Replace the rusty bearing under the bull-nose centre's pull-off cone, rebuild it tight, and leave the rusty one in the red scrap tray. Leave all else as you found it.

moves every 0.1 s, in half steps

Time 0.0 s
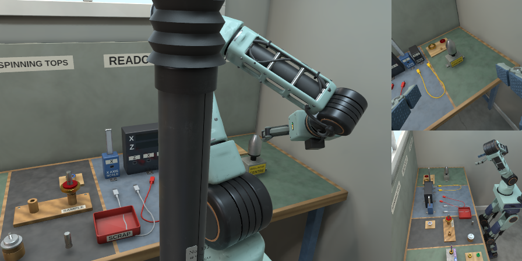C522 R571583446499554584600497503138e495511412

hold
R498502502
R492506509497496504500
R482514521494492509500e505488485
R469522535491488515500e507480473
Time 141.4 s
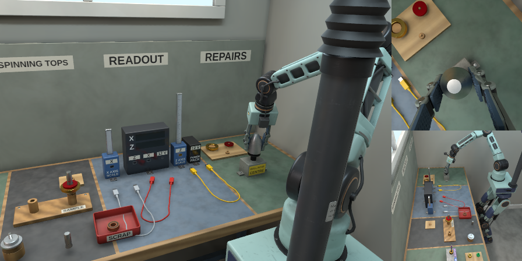C522 R564627526498594533600501503049e611522438

R503524496499500508500
R501532496
R501532496498500502500
hold
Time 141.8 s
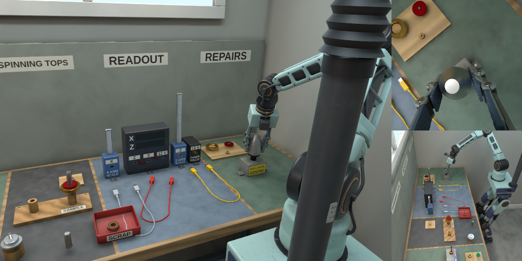C522 R564628526497594534600502503050e612523438

hold
R500518498496500501500
R500508498496500499500
R500498498496500497500
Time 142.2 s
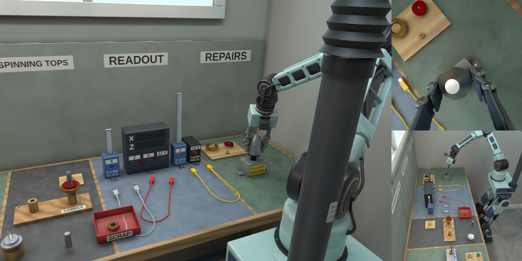C522 R564628526497594533600502503049e611522438

R501490496499500496500
hold
hold
R500492498
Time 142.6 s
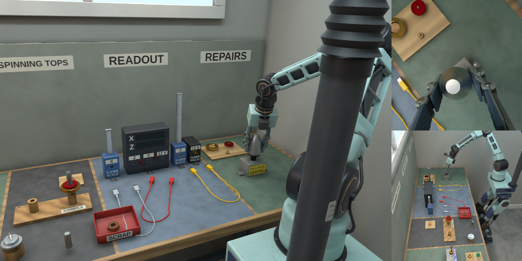C522 R564628526498594533600501503049e611522438

R500498498498498498519
R500500498
R500500498500500498500
hold
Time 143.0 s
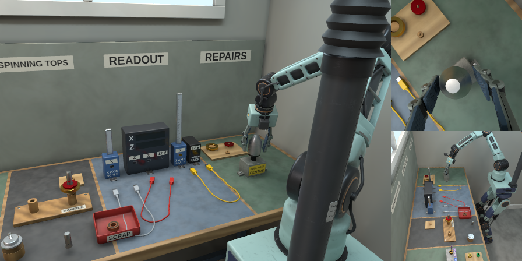C522 R564628526499595533600500503069e610522438

R500498498
R500482498
R500462500
R500434500
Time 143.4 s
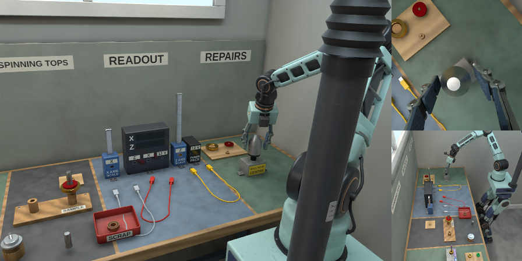C522 R564624525499594533600500503068e610520437

R501414496500500500514e502478468
R500404480
R501406464498500500531
R500418447
